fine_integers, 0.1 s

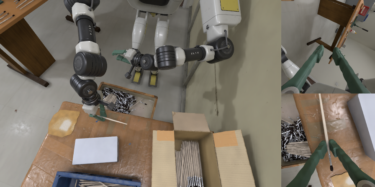R 812 -107 40, 14 11 -98, 99 -3 14, 6. L 470 -119 114, -40 -81 -43, 2 -48 88, 24. Camera 1001 111 739, -46 -7 -89, -20 98 2
81226,-10665,4039,22276,21701,2761,555,47030,-11887,11364,20343,-2318,-4444,2400

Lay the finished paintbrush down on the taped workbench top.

81355,-10763,2002,22253,21694,2765,0,47039,-11900,11361,20342,-2314,-4442,2400
